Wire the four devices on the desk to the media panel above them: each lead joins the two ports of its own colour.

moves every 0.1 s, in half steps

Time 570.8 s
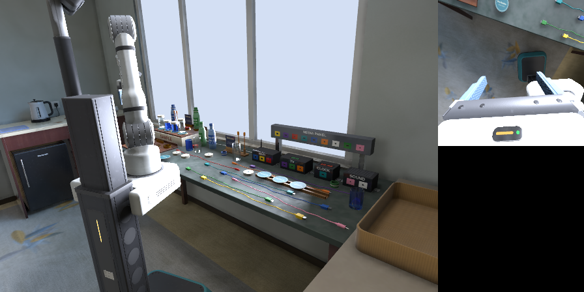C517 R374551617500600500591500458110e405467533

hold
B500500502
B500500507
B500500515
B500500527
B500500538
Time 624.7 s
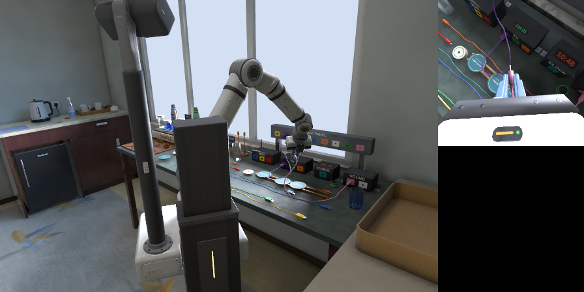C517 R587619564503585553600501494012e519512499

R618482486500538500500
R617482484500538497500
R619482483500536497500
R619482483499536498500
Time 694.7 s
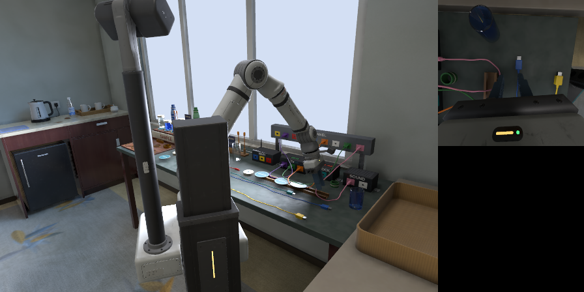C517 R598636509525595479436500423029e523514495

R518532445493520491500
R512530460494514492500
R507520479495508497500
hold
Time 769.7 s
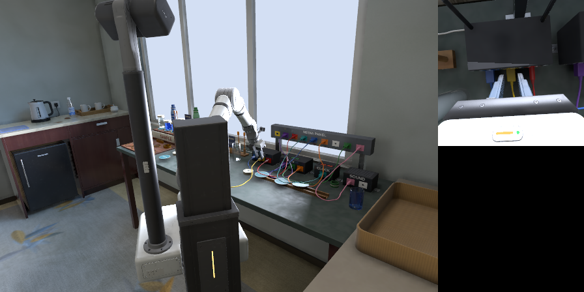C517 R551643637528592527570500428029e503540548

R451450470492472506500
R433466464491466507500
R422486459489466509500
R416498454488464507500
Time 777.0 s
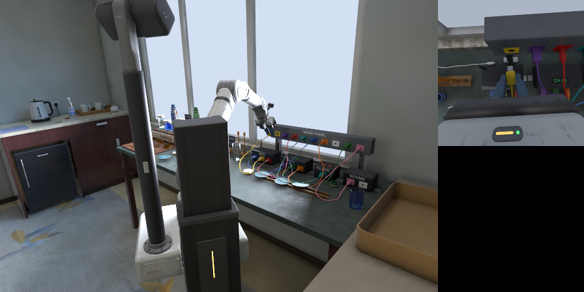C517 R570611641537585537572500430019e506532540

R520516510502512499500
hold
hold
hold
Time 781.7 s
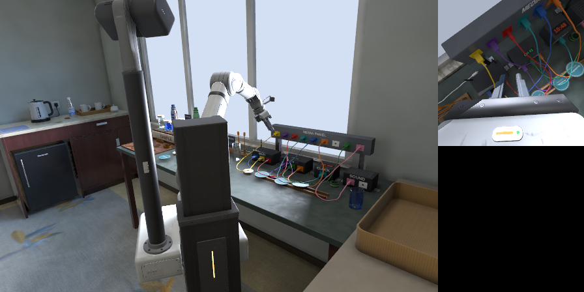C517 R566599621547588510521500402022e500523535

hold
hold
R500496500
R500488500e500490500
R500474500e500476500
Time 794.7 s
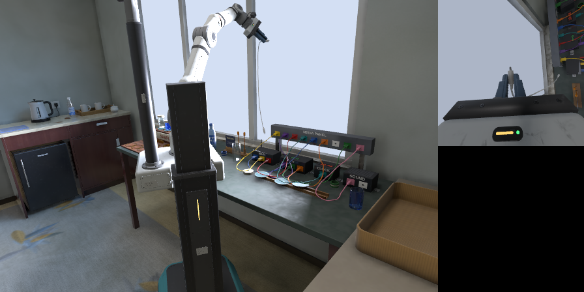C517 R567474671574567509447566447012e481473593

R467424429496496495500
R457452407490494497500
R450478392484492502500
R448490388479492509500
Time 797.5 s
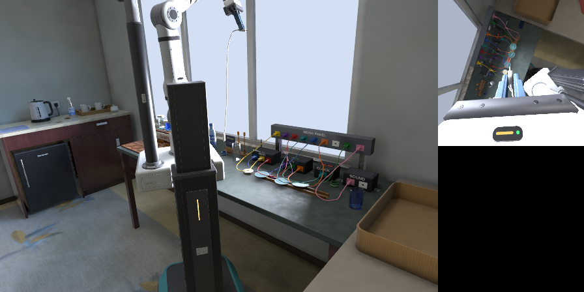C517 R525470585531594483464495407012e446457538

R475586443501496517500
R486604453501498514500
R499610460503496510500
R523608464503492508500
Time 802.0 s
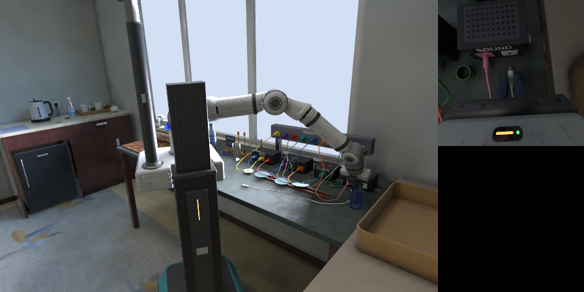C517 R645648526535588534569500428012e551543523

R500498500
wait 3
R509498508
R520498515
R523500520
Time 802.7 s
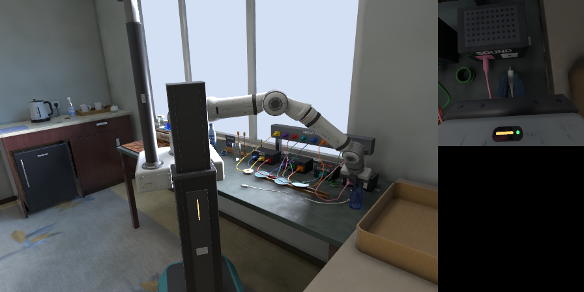C517 R647648527535588534569500428012e551545524

R522500518
R517500515
R514498514
R514498514
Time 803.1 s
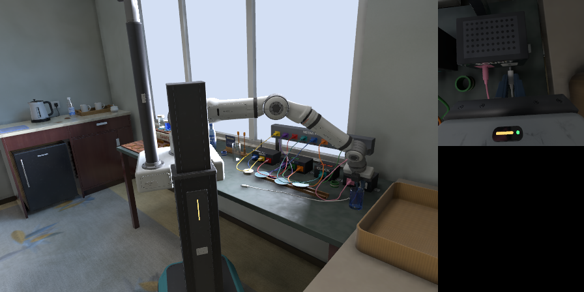C517 R651648530535588534569500428012e552549526

R514500514
R516500513500500497500
R518500516
R520500520502502496500
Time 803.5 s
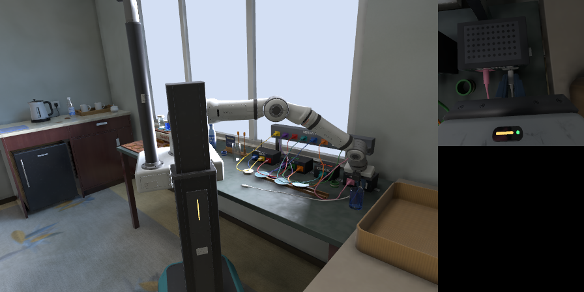C517 R652648532534588533570500428012e552551528

R523500523
hold
R518500516503500495500
hold
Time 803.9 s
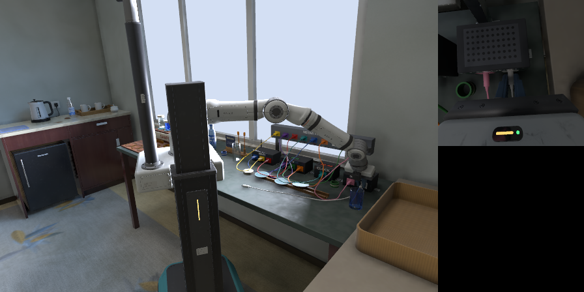C517 R653648533534588533569500428012e553553528

hold
R508500507
R499500498503500495510
R498500497
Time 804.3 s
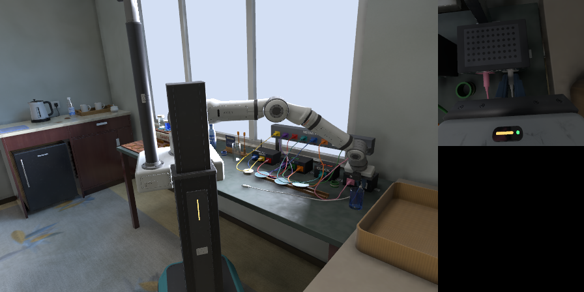C517 R653648533535587534569500428012e552551528

hold
hold
R499494498
R493472495500498500500
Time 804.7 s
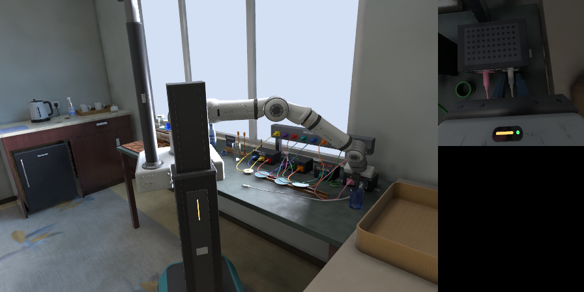C517 R653648532536587535569500428022e552550527

R485442491500494500500
R477414490498480501500
R468402495497468502500
R449412497497460502500
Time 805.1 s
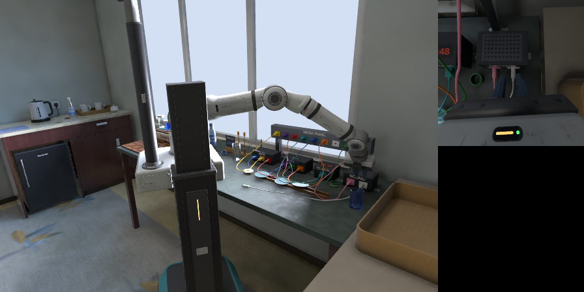C517 R648633531531587538577500437022e550537526

R425436498497458502500
R402466498498458501500
R389486501498458501500
R384500505497458502500
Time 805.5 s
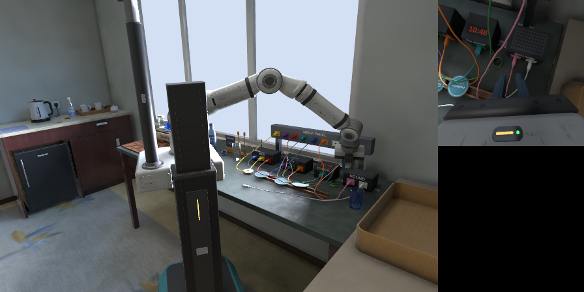C517 R631624531519588544592499461022e545520524

R382502509497458502500
R382502514497458502500
R382500519497458502500
R385500525497456502500
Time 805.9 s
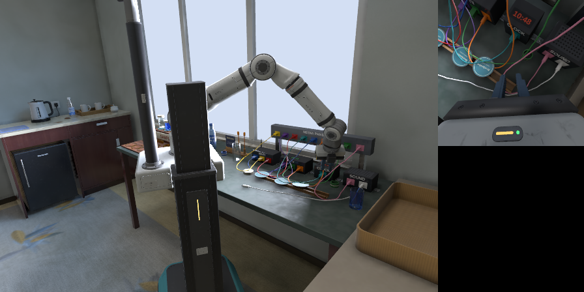C517 R607624533506589545599499489022e538507524

R385502529497456502500
R386502534495458504500
R386502536495458504500
R387500538497458505500
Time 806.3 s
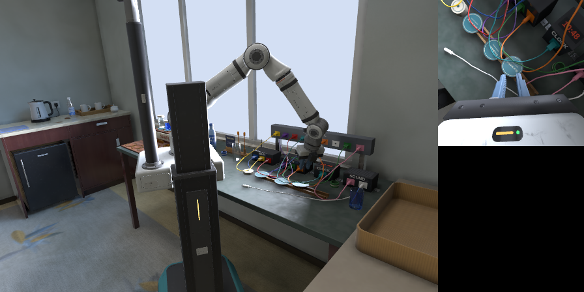C517 R584624540492590542598500518022e533498528

R389502537495458507500
R390502535493458508500
R390500535493458508500
R390500535493460508500
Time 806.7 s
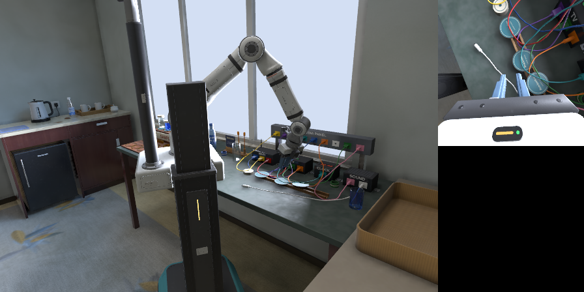C517 R562624548476591534589506546022e529491535

R390500535494460505500
R390500535494458505500
R392502534492458503500
R401516532494460502500
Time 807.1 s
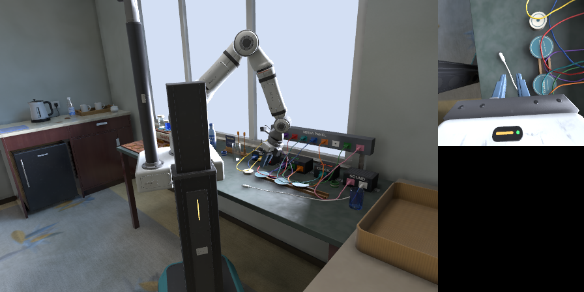C517 R540624555466591521572511569022e524485544

R413532528497460500500
R436554520498462501500
R459570512497466500500
R475568510499474498500
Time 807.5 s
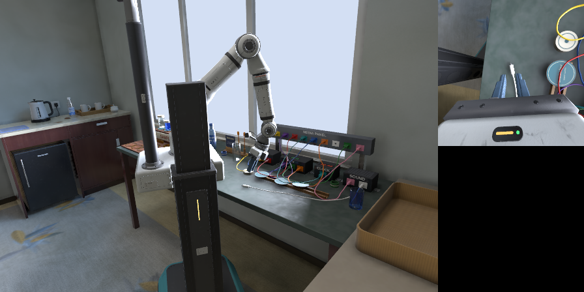C517 R526634559462592510551512585022e528490552

R481554508499482498500
R490530503500490500500
R496512501
hold
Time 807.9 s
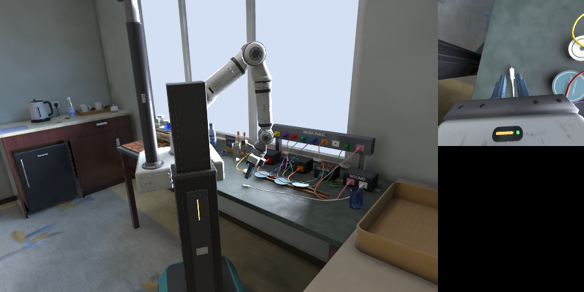C517 R523642560461592506543513589022e533496555

hold
hold
hold
hold
R494518499500502500497
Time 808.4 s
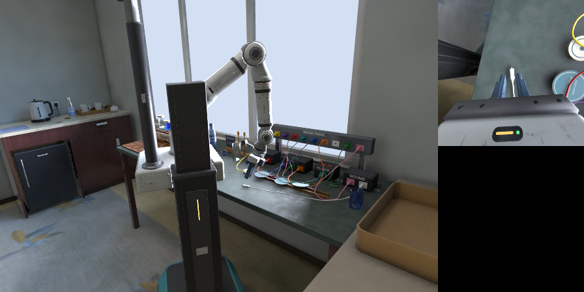C517 R523642560461592506544512589022e533496555

R489538499
R489548499500502500500
R494546499
R496538498
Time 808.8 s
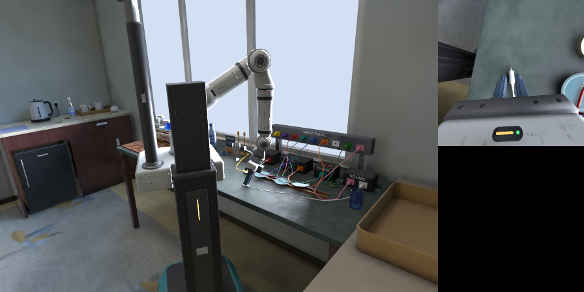C517 R521651560461592507545512589019e538503556

R497528500
R500514500
hold
hold
R500500500500502500481
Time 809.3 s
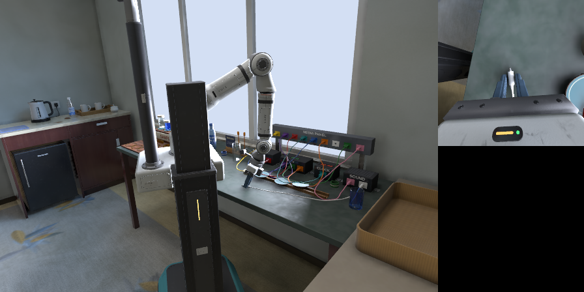C517 R521654560461592507545512589019e540507556

hold
hold
hold
hold
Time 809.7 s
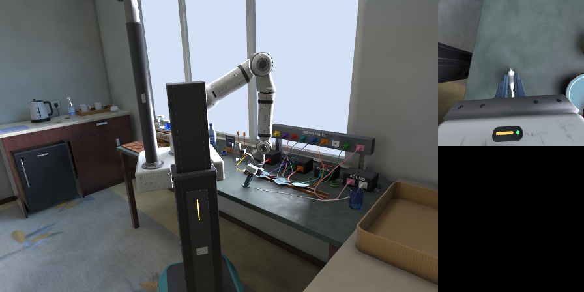C517 R521654560461592507545512588012e540507556

hold
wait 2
R503472500500504500500
R507444502500512500500
R515420503500524500500
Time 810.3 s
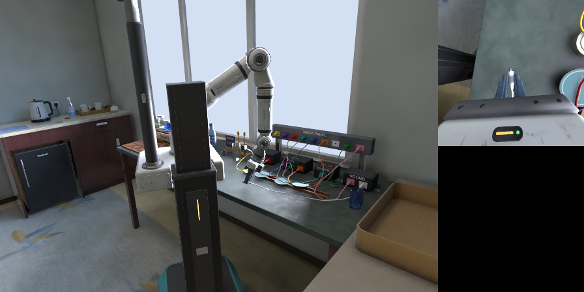C517 R522647560462592509550512586012e537502555

R519412505500534500500
R528408503502538499500
R535414506504540499500
R556436509504540499500
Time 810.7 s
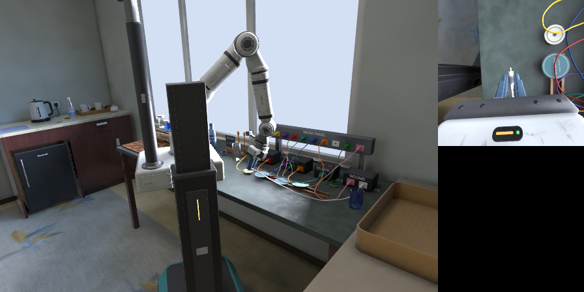C517 R528629561467592520571511569012e525486549

R577460513505540496500
R591474515503540495500
R595478517505540493500
R596478516504538492500
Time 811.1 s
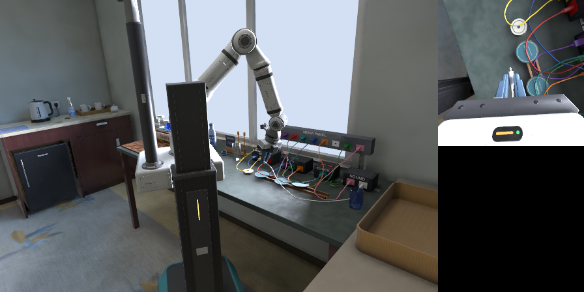C517 R547623564477592531588506547012e523484546

R596480516504538492500
R596478516504540492500
R596478516502540493500
R596478516501540494500
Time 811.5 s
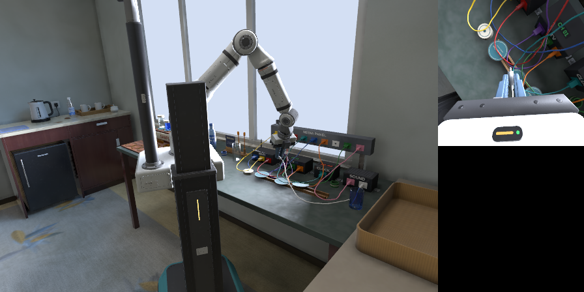C517 R566619567491593536598501521012e524485546

R596478516502540496500
R596478516500540497500
R598478514502540499500
R596478516500540500500
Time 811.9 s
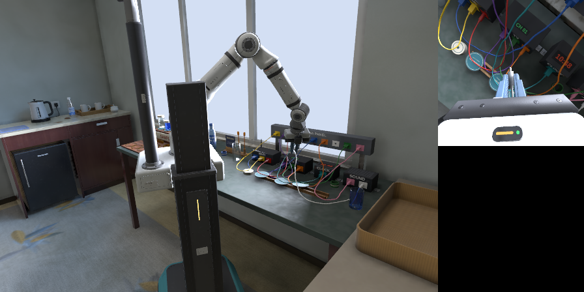C517 R586615570502593538600500493012e526487547

R596478516500540500500
R596476516499540498500
R596478516500542497500
R598478517502542499500
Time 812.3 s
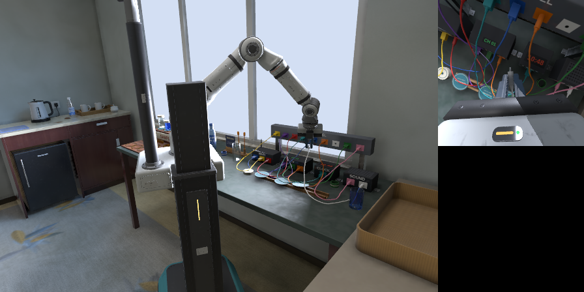C517 R606610573513593535594500465012e530491549

R596478516502540499500
R596478516500540500500
R592482514500540500500
R581496512499536498500
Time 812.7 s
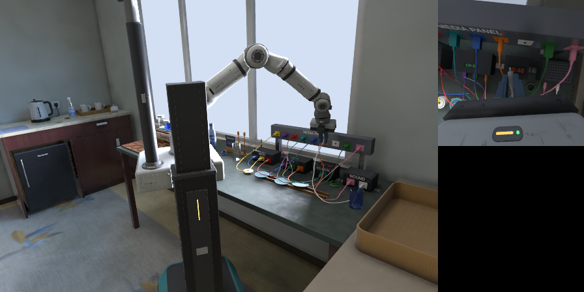C517 R625606576522593531581501441012e535498552

R566514509500532497500
R542530508502526499500
R524534504500520500500
R508524501
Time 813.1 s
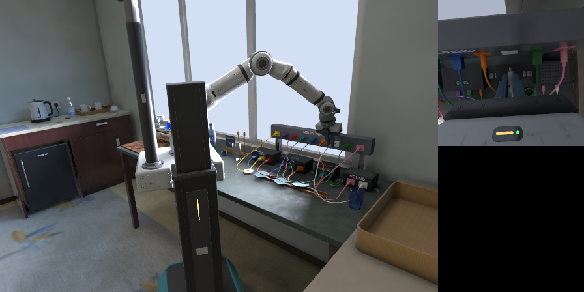C517 R633612577527593526570500428012e540506554

R503508500499504498500
hold
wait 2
R499500498
hold
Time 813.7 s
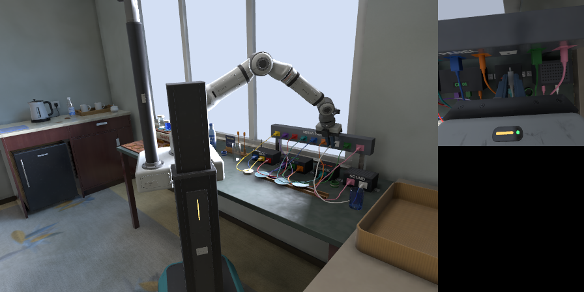C517 R633612577528593526569499428012e540506554

hold
hold
R506500508
R514498514
R519500521
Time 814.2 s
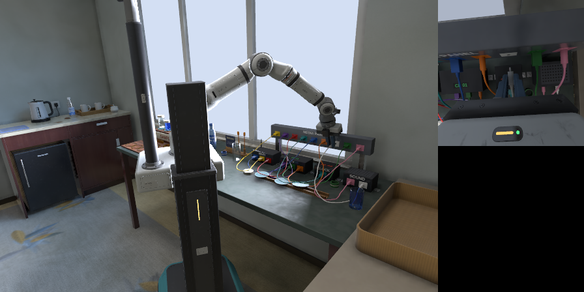C517 R634612578528593526569499428012e540507555

R518500519
R516500518
R515498516
R514500514
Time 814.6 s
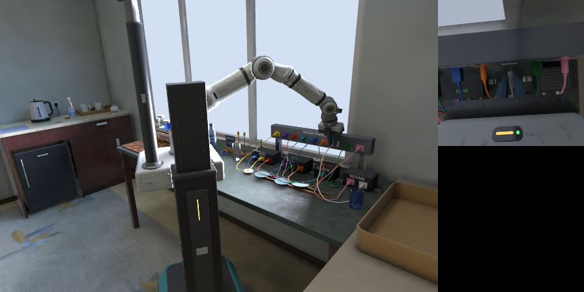C517 R638612581528593526569500428012e542511557

R514500514
R513500513502500499500
R513500513
R517500515503500498500
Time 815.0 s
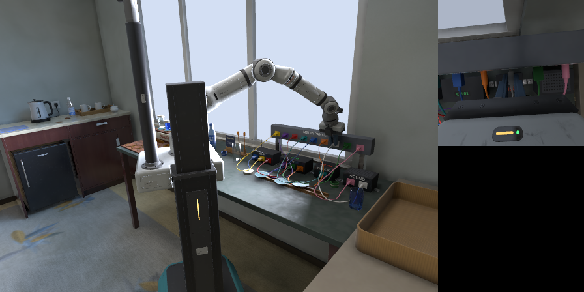C517 R640612583527593526569500428012e543513558

R519502518
R518502516
hold
hold
